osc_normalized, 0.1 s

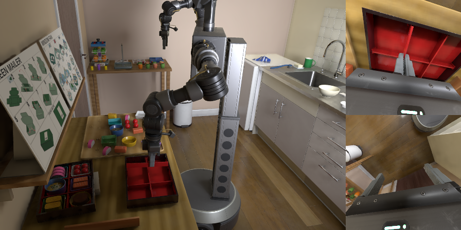R 365 -483 348, 0 0 -100, 0 100 0, 110. L 266 634 61, 6 2 -100, -30 96 0, 3. Base. Camera 79 1567 753, 9 -90 -43, -99 -11 2

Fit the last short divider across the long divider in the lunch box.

[0.000, 0.000, 0.000, 0.000, 0.000, 0.000, -1.00, 0.004, 0.002, -0.023, -0.002, 0.024, 0.000, 1.00, 0.000, 0.000, 0.000]
